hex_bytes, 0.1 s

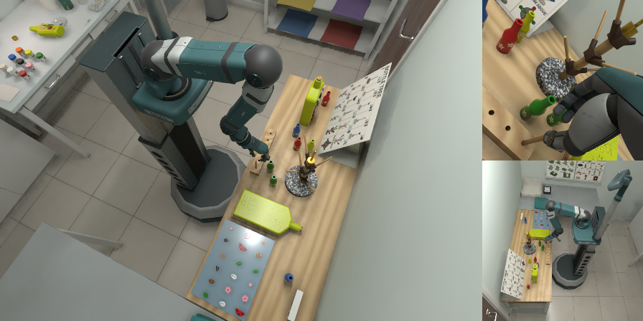R 17 1018 466, -5 100 -6, 95 3 -32, 24, tips 15 28 124, 21 66 125, 4 66 125. Base. Camera 1163, -5 91 40, 100 6 0

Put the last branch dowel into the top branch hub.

7E87EA8247E2842875BFF800800800800800800800800800800800800
